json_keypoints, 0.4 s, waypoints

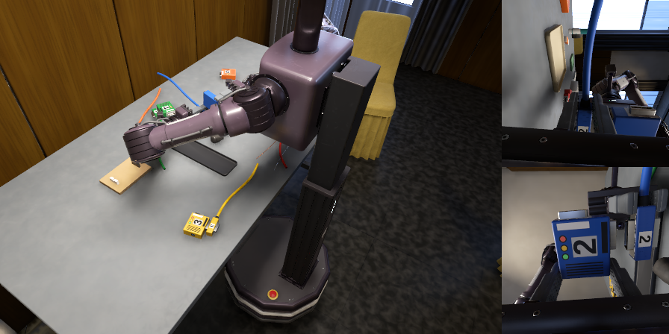R 357 1 147, 18 98 0, 8 -1 -100, 59. L 437 -8 86, -18 -98 0, -9 1 100, 18. Base. Camera -292 867 930, 34 -61 -71, -84 -54 6
{"right": {"points": [335.4, -116.8, 147.3, 353.5, 1.8, 186.8, 359.8, 0.7, 107.9]}, "left": {"points": [458.1, 110.3, 86.3, 435.1, -7.6, 104.8, 438.3, -8.0, 66.9]}, "base": [0.0, 0.0, 0.000]}

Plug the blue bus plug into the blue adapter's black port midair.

{"right": {"points": [337.0, -116.0, 147.7, 355.5, 2.5, 182.5, 361.1, 1.6, 113.1]}, "left": {"points": [460.5, 110.9, 85.7, 438.2, -7.1, 95.6, 440.0, -7.3, 74.9]}, "base": [0.0, -0.1, 0.000]}
